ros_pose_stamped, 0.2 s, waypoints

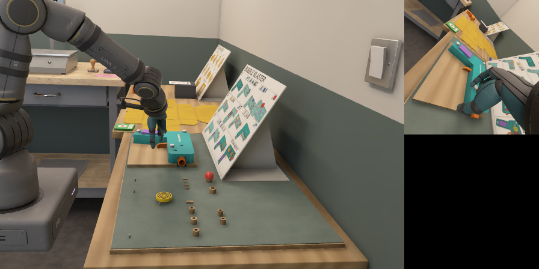R 392 220 87, 0 1 -100, 33 94 1, 31, tips 13 9 105, 12 69 105, 6 36 62. Base. Camera 402 -820 442, 11 95 -30, 99 -10 5
pose: {position: {x: 0.3920, y: 0.2204, z: 0.0866}, orientation: {x: -0.168, y: -0.986, z: -0.006, w: 0.001}}
gripper: {position: 0.0309}
thumb: {thumb_x: 0.0128, thumb_y: 0.0091, thumb_z: 0.1048}
index: {index_x: 0.0124, index_y: 0.0690, index_z: 0.1049}
middle: {middle_x: 0.0057, middle_y: 0.0362, middle_z: 0.0620}
base: {forward: 0.0000, left: 0.0000, turn_left: 0.000}

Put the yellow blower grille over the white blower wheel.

pose: {position: {x: 0.3981, y: 0.1381, z: 0.0863}, orientation: {x: -0.198, y: -0.980, z: -0.006, w: 0.000}}
gripper: {position: 0.0310}
thumb: {thumb_x: 0.0129, thumb_y: 0.0088, thumb_z: 0.1048}
index: {index_x: 0.0124, index_y: 0.0692, index_z: 0.1050}
middle: {middle_x: 0.0057, middle_y: 0.0362, middle_z: 0.0622}
base: {forward: 0.0002, left: -0.0007, turn_left: 0.000}
